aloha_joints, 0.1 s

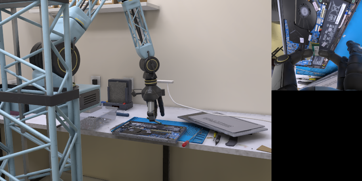R joints 11 36 -14 129 29 12 -61, 526 -213 67, 6 -7 -100, 98 19 5, 14, tips 0 -23 158, 30 101 174, 0 14 160, -30 101 174. Torso joints 503. Camera -780 -683 458, 90 39 -17, 40 -92 -1
[0.199, 0.632, -0.241, 2.252, 0.502, 0.216, -1.065, 0.09, 0.000, -0.023, 0.158, 0.030, 0.101, 0.174, 0.000, 0.014, 0.160, -0.030, 0.101, 0.174, 0.503]

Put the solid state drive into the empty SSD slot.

[0.187, 0.639, -0.279, 2.249, 0.558, 0.245, -0.970, 0.00, 0.000, -0.019, 0.156, 0.030, 0.100, 0.174, 0.000, 0.009, 0.157, -0.030, 0.101, 0.174, 0.503]
